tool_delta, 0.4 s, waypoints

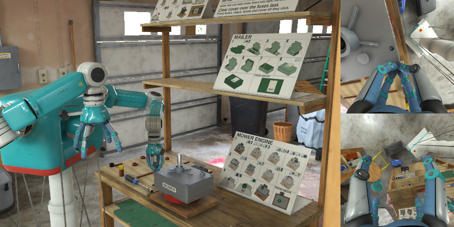R -220 307 981, 1 100 1, 32 -1 95, 126, tips 0 -73 123, 72 0 123, 0 72 123, -72 0 123. L -79 592 1536, 1 100 0, -33 0 -94, 7, tips 0 10 124, 9 0 124, 0 -11 124, -10 0 124. Base. Camera 751, 0 21 98, 100 2 0

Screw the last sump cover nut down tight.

R500500500i500500500r500500500 L500499502500499523493t500491495i489500492m500513493r511500493 B500500500
